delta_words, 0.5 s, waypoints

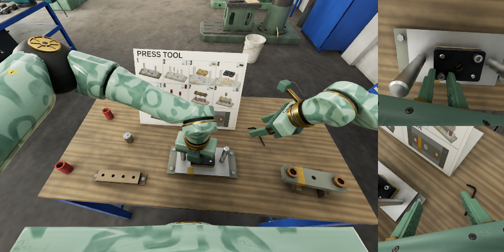R 236 409 296, -35 87 36, 71 -1 71, 70. L 19 482 213, -1 100 0, 97 1 -25, 21. Base. Head 0 54. Camera 551, 0 81 59, 100 0 0

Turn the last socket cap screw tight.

R right 0 L up 1 tipaway 1 ccw 68 B500500500
